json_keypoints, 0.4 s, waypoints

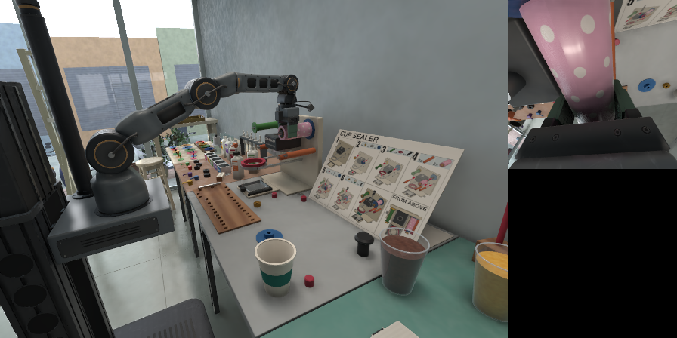R 681 56 270, 0 0 -100, -2 -100 0, 58. Base. Camera 151 -766 452, 39 87 -32, 90 -43 -7
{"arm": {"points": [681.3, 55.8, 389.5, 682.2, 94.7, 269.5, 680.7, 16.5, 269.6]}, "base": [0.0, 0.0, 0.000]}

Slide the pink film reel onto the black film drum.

{"arm": {"points": [681.3, 55.0, 389.5, 682.2, 102.2, 269.8, 680.7, 9.0, 269.3]}}
